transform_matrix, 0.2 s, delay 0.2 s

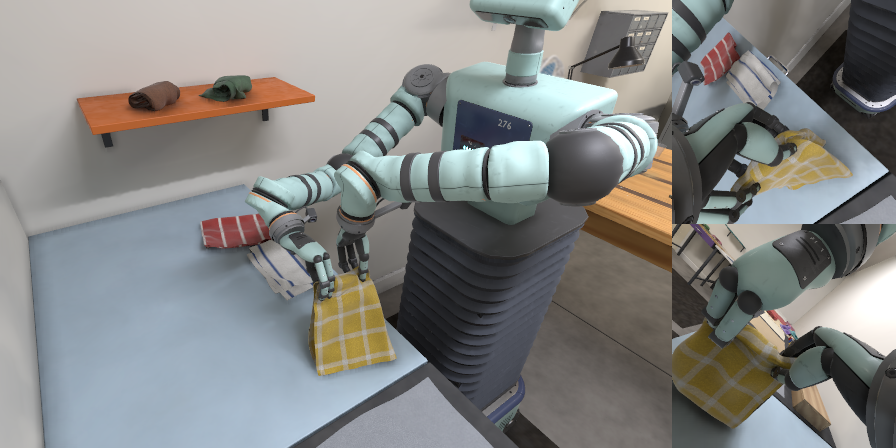R 569 60 936, 0 47 -88, 0 88 47, 1, tips 14 35 103, 17 49 105, 3 48 104. L 488 60 936, 0 47 -88, 0 88 47, 0, tips 14 -35 102, 18 -49 104, 4 -48 104. Base. Camera 864 502 1414, -49 -69 -53, -83 56 3
right matrix: -1.000 -0.004 0.002 0.569 -0.002 0.883 0.470 0.060 -0.004 0.470 -0.883 0.936; gripper: 0.001; thumb: 0.014 0.035 0.103; index: 0.017 0.049 0.105; middle: 0.003 0.048 0.104
left matrix: -1.000 -0.001 -0.004 0.488 -0.003 0.882 0.471 0.060 0.003 0.471 -0.882 0.936; gripper: 0.000; thumb: 0.014 -0.035 0.102; index: 0.018 -0.049 0.104; middle: 0.004 -0.048 0.104
base: 0.000 0.000 0.000

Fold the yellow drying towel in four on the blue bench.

right matrix: -1.000 -0.005 0.001 0.569 -0.004 0.883 0.470 0.033 -0.003 0.470 -0.883 0.921; gripper: 0.000; thumb: 0.015 0.048 0.097; index: 0.017 0.038 0.100; middle: 0.003 0.045 0.102
left matrix: -1.000 -0.002 -0.002 0.487 -0.003 0.883 0.470 0.032 0.000 0.470 -0.883 0.921; thumb: 0.015 -0.048 0.097; index: 0.017 -0.040 0.101; middle: 0.004 -0.044 0.102
